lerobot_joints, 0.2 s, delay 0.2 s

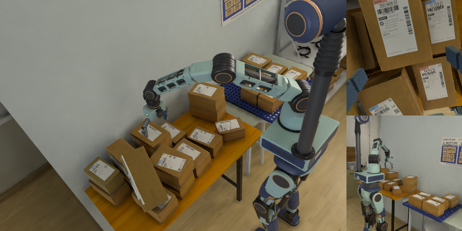R joints -49 53 -21 67 15 53 25, 573 395 1011, 18 3 -98, 8 -100 -1, 138. Torso joints 452. Base. Camera -325 888 2027, 60 -41 -68, -68 -72 -16
{"j1.pos": -49.4, "j2.pos": 53.3, "j3.pos": -21.2, "j4.pos": 67.0, "j5.pos": 15.0, "j6.pos": 53.3, "j7.pos": 24.9, "grip.pos": 100, "t1.pos": 452.3, "forward.pos": 0.0, "left.pos": 0.0, "turn_left.pos": 0.0}

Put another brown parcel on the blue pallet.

{"j1.pos": -40.6, "j2.pos": 65.1, "j3.pos": -17.2, "j4.pos": 50.2, "j5.pos": 18.4, "j6.pos": 55.2, "j7.pos": 21.6, "grip.pos": 100, "t1.pos": 452.4, "forward.pos": 0.0, "left.pos": -0.2, "turn_left.pos": 0.0}
